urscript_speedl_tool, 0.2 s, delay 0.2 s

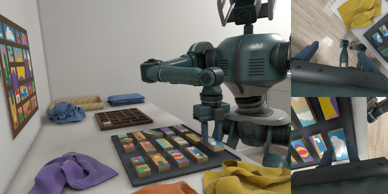R 205 283 679, 0 100 1, 96 0 28, 36. L 414 42 501, 0 100 0, -74 0 67, 110. Base. Camera 338, -1 18 98, 100 6 0

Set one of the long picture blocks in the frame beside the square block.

speedl(in_tool([0.080, -0.061, -0.020, 0.00, -0.01, 0.71]), a=5) # right
rq_move(183) # right
speedl(in_tool([0.000, 0.000, 0.000, 0.00, 0.00, 0.00]), a=5) # left
rq_move(0) # left
set_base([0.000, 0.000, 0.00])
